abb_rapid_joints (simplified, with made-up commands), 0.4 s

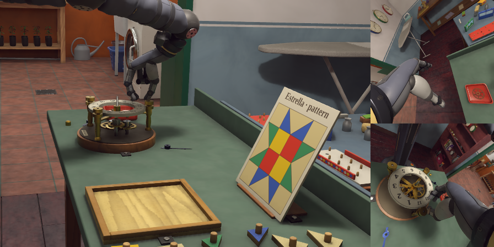R joints 90 46 -108 63 134 -86 -113, 539 -302 909, 1 1 -100, -53 85 0, 20, tips 15 35 122, 24 70 125, 6 70 125, -10 40 66, -22 39 60. L joints 84 6 -60 78 42 -99 57, 630 -23 1109, 0 0 -100, -100 0 0, 96, tips 15 12 123, 21 -106 124, 4 -106 125, -13 -107 122, -28 -104 102. Torso joints 696. Base. Camera -138 -1465 1230, 55 79 -28, 83 -56 5
T_ROB_R: MoveAbsJ [89.8,46.0,-108.3,63.4,134.0,-85.6,-113.0], v10, fine, tool0;
T_ROB_R: g_MoveTo 20.0;
T_ROB_R: Set_thumb [15.1,34.9,122.1];
T_ROB_R: Set_index [23.9,69.6,125.1];
T_ROB_R: Set_middle [5.9,70.3,125.5];
T_ROB_R: Set_ring [-10.0,40.3,66.2];
T_ROB_R: Set_little [-21.6,39.3,59.6];
T_ROB_L: MoveAbsJ [83.8,5.7,-60.4,77.6,42.5,-98.5,56.5], v10, fine, tool0;
T_ROB_L: g_MoveTo 96.0;
T_ROB_L: Set_thumb [15.1,12.0,123.1];
T_ROB_L: Set_index [21.1,-105.7,124.2];
T_ROB_L: Set_middle [4.0,-106.2,125.3];
T_ROB_L: Set_ring [-12.5,-106.9,121.5];
T_ROB_L: Set_little [-28.1,-104.4,102.2];
Set_torso [695.6];
Set_base [0.0,0.0,0.0];

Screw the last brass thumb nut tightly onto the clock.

T_ROB_R: MoveAbsJ [89.0,46.5,-107.5,59.1,133.2,-88.6,-116.5], v80, fine, tool0;
T_ROB_R: g_MoveTo 37.3;
T_ROB_R: Set_thumb [13.1,16.9,125.1];
T_ROB_R: Set_index [23.8,68.8,125.3];
T_ROB_R: Set_little [-21.4,39.3,59.7];
Set_base [0.1,0.0,0.0];
